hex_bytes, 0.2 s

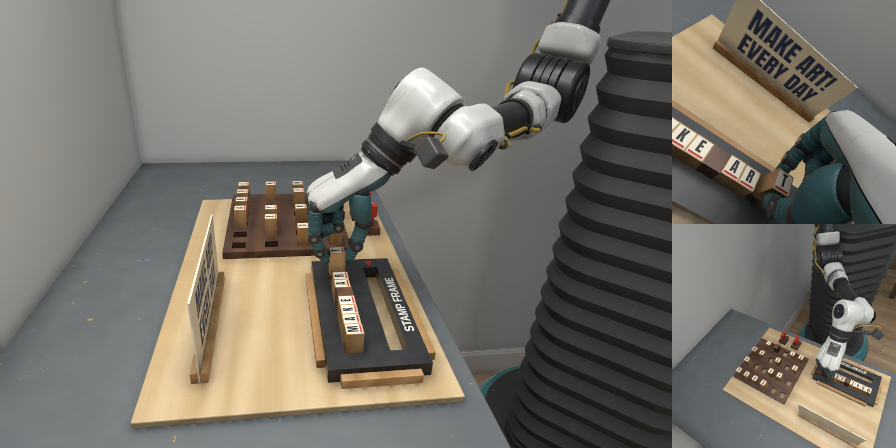R 9 316 539, 0 100 0, -99 0 -13, 7, tips 16 31 124, 16 61 125, 7 45 63, -10 43 56, -22 42 51. Base. Camera 387, 1 45 89, 100 -3 0

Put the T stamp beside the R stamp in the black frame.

7FD7F57FE800800800FFF800800800800800800800800800800800800800800800800800800
